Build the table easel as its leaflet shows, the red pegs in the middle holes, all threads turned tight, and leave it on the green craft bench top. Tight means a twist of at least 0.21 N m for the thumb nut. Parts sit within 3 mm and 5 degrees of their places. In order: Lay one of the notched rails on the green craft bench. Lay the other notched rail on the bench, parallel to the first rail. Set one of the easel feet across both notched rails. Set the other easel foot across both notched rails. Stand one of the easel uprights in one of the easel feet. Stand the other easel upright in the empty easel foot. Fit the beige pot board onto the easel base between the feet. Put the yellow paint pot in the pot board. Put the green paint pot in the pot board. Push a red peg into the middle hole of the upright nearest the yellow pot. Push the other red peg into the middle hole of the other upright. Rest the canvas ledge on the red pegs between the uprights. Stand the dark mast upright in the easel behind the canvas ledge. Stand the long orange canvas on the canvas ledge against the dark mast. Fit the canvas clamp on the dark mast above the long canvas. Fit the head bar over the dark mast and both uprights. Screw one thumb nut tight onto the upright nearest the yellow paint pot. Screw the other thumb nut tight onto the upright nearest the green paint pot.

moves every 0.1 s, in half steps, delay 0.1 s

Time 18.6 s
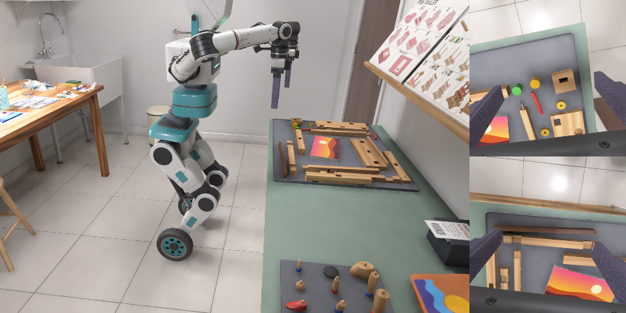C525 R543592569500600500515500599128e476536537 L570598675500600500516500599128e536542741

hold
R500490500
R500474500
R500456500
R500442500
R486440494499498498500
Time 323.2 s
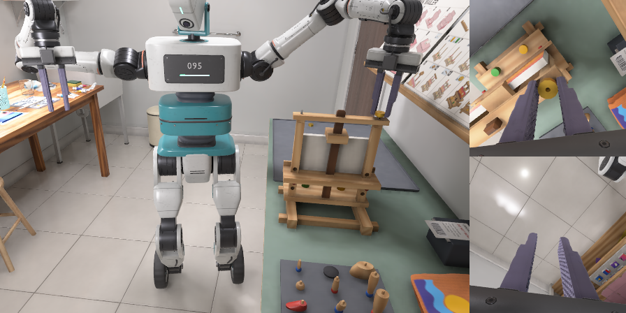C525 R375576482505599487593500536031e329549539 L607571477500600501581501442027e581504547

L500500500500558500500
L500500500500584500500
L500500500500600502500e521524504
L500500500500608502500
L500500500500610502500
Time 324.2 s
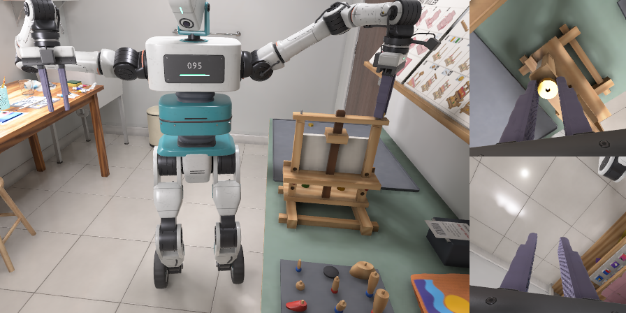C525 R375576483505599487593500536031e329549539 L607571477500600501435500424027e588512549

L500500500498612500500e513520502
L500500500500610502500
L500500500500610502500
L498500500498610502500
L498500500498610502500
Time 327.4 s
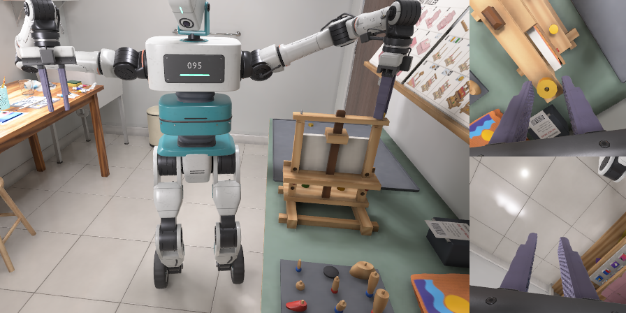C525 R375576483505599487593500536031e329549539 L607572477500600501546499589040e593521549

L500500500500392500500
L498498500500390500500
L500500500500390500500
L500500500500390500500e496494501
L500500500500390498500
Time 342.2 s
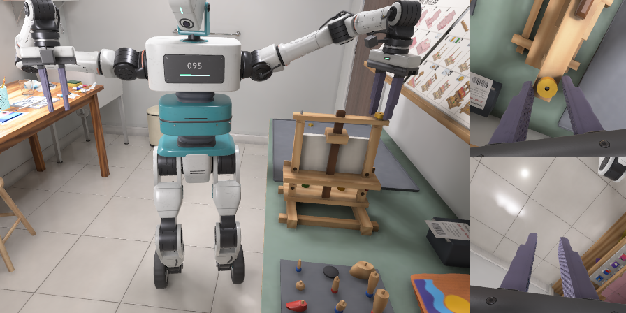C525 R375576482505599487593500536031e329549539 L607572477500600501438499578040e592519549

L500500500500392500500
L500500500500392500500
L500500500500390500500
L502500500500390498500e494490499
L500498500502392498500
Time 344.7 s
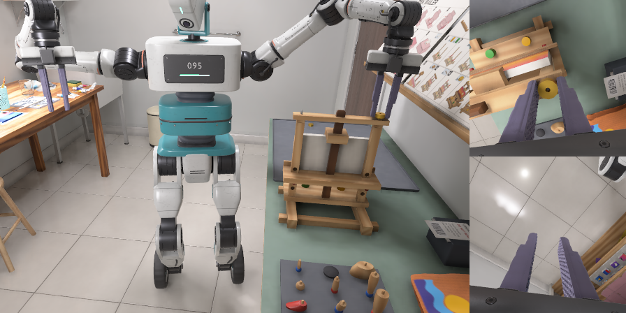C525 R375576483505599487593500536031e329549539 L607572477499600501595501469027e581504547

L500500500500582500500
L500500500500600500500
L500500500500608500500
L500500500500610502500
L498500500500610502500e519524504
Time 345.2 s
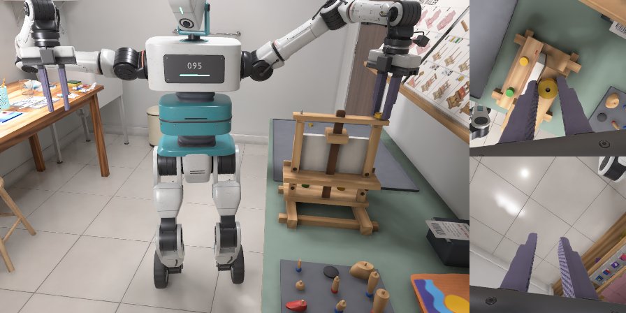C525 R375576482505599487593500536031e329549539 L607572477500600501538501407027e585508548

L498500502500608502500
L498500502500608502500
L498500500500610502500
L500500500500610500500
L500500500500608500500
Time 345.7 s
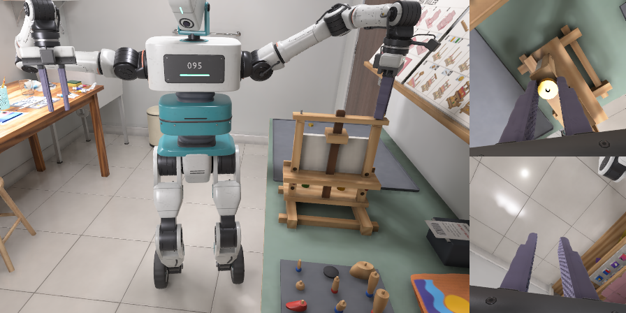C525 R375576482505599487593500536031e329549539 L607572477500600501439501421027e589513549

L500500500500608502500
L500500500500610502500
L500500500498610502500e513520502
L498500500498610502500
L498500500500610502500
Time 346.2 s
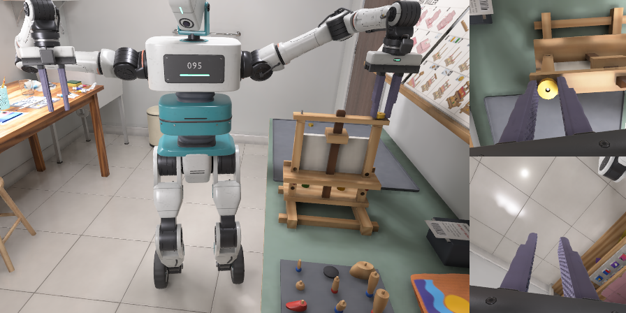C525 R375576482505599487593500536031e329549539 L607572477500600500401500513027e591517549

L498500500500610502500
L500500500500608502500
L500500502500608502500
L500500502500610502500e506514497
L498500500502610502500
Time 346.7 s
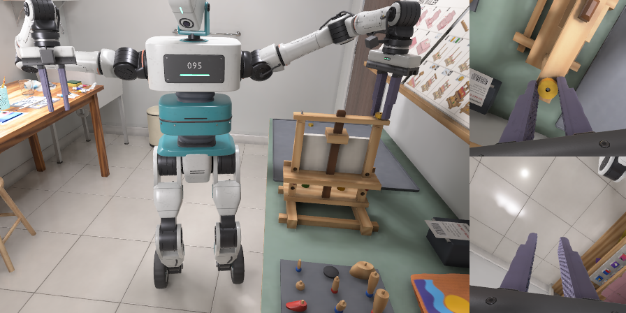C525 R375576482505599487593500536031e329549539 L607572477500600500461500592027e593520549

L500500500502608500500
L500500502500610500500
L500500502500610500500
L500500500500606500500e505510495
L500500500502590500500
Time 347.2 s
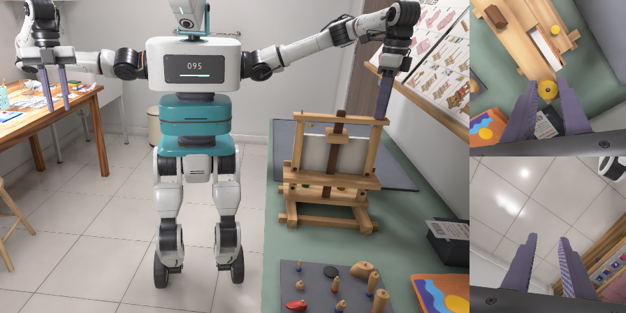C525 R375576483505599487593500536031e329549539 L607572477500600500560500580027e594522549

L500500500500570500500
L500500500500540500500
hold
hold
L500500500500500500513
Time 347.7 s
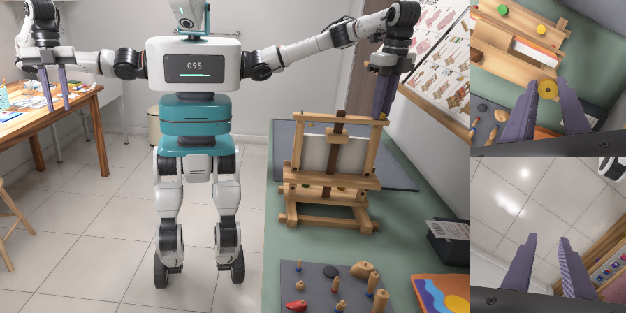C525 R375576483505599487593500536031e329549539 L607572477500600500588500547027e594523549

hold
hold
hold
hold
hold
L500500500500496500500
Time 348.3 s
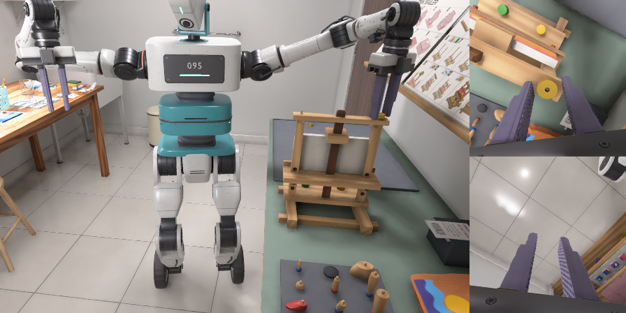C525 R375576483505599487593500536031e329549539 L607572477500600500588500547040e594523549

L500500500500472500500
L500500500500444500500
L500500500500418500500
L500498500500400500500e499498496
L500500500500392500500
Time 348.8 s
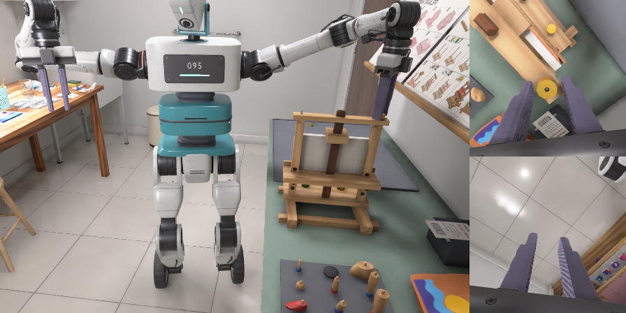C525 R375576483505599487593500536031e329549539 L607572477500600500555500583040e594522549

L500502500500390500500
L500500500500390500500
L500498500500392500500
L500498500500392500500
L500500500502390500500e496494499
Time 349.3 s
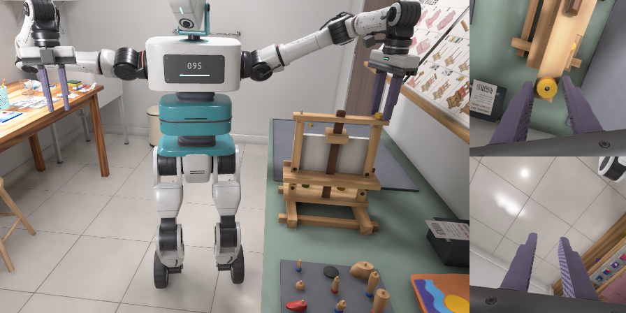C525 R375576483505599487593500536031e329549539 L607572477500600501447499585040e592519549

L500500500500390500500
L500500500500392498500
L500500500500392498500
L500500500500390500500
L500500500500390500500e496492501
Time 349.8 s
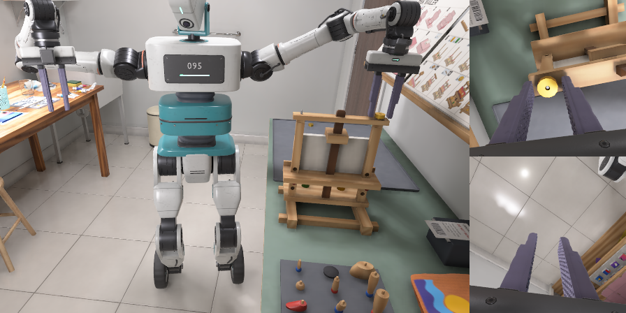C525 R375576483505599487593500536031e329549539 L607572477500600501400500507040e591517549

L500500500500392500500
L500500500500392500500
L500500500502390500500
L500500500502390498500
L500500500500390498500e492488502
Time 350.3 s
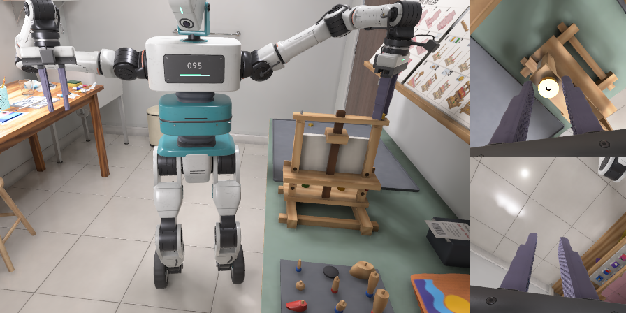C525 R375576483505599487593500536031e329549539 L607572477499600501444501417040e589514549

L500500500500392500500
L500500500500392500500
L500498500500390498500
L500498500500390498500
L500500500500392500500
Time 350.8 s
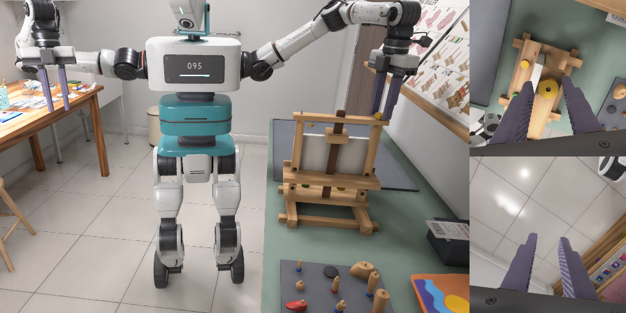C525 R375576483505599487593500536031e329549539 L607572477500600500553500415040e585508549

L500502500500394500500e487486494
L500500500500410500500
L500500500500432500460
L500498500500462500500
L500500500
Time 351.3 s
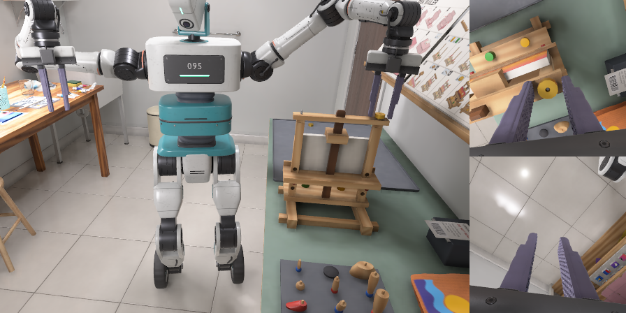C525 R375576483505599487593500536031e329549539 L607572477500600500596500471040e582505548

L500500500500498500500
hold
hold
L500500500500506500500
L500500500500530500500
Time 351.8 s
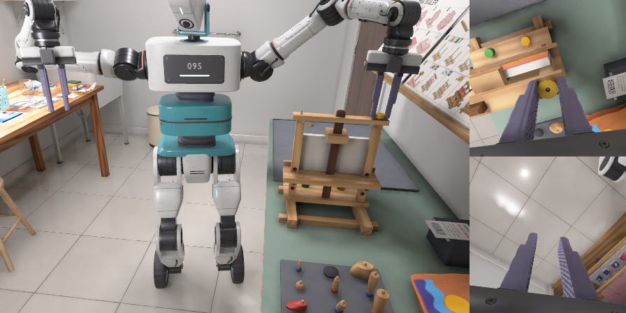C525 R375576483505599487593500536031e329549539 L607572477500600500596500473027e581504548

L500500500500558500500
L500500500500586502500
L500500500500606502500
L498502500500612500500
L498502502500614500500
